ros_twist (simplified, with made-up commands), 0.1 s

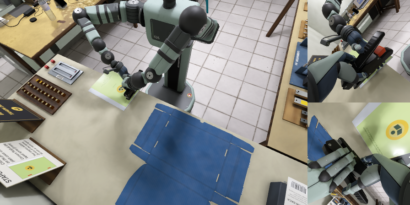R 401 -23 923, -1 100 0, 5 0 -100, 81, tips 13 -11 103, 18 90 104, 3 89 105, -10 90 102. L 441 -23 924, -10 -1 -99, 8 100 -2, 19, tips 12 -23 104, 17 -55 105, 3 -54 105, -11 -53 102. Base. Camera 773 344 1606, -39 -28 -87, -49 87 -6

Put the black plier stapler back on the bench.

right_twist: {linear: {x: 0.000, y: 0.000, z: 0.000}, angular: {x: 0.00, y: 0.00, z: 0.00}}
right_gripper: {position: 0.079}
right_thumb: {thumb_x: -0.007, thumb_y: 0.086, thumb_z: 0.012}
right_index: {index_x: 0.000, index_y: 0.000, index_z: 0.000}
right_middle: {middle_x: 0.001, middle_y: -0.036, middle_z: -0.003}
right_ring: {ring_x: 0.000, ring_y: -0.039, ring_z: -0.001}
left_twist: {linear: {x: 0.000, y: 0.000, z: 0.000}, angular: {x: 0.00, y: 0.00, z: 0.00}}
left_gripper: {position: 0.004}
left_thumb: {thumb_x: 0.000, thumb_y: 0.000, thumb_z: 0.000}
left_index: {index_x: 0.000, index_y: 0.000, index_z: 0.000}
left_middle: {middle_x: 0.000, middle_y: 0.000, middle_z: 0.000}
left_ring: {ring_x: 0.000, ring_y: 0.000, ring_z: 0.000}
cmd_vel: {linear: {x: 0.000, y: 0.000}, angular: {z: 0.00}}
